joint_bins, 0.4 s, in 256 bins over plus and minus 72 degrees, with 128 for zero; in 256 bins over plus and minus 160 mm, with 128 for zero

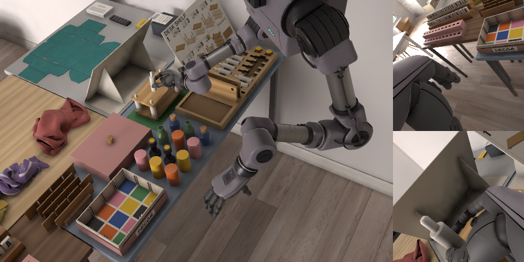R joints -23 11 97 112 51 5, 361 -420 195, 93 -23 -27, -28 -94 -18, 8, tips 14 30 124, 22 62 124, 5 45 62, -12 43 56, -28 40 51. L joints -22 12 136 8 -80 0, 333 301 322, -6 7 -100, -99 13 7, 96, tips 15 12 123, 26 -105 124, 5 -106 125, -16 -106 122, -40 -102 103. Torso joints 726. Base. Camera 564 931 1377, -17 -65 -75, -93 35 -9

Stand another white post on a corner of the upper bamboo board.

145 116 107 118 139 130 0 129 124 129 129 131 130 128 128 128 128 128 128 128 128 128 128 128 128 128 128 128 255 128 128 128 128 128 128 128 128 128 128 128 128 128 128 128 128 128 128 128
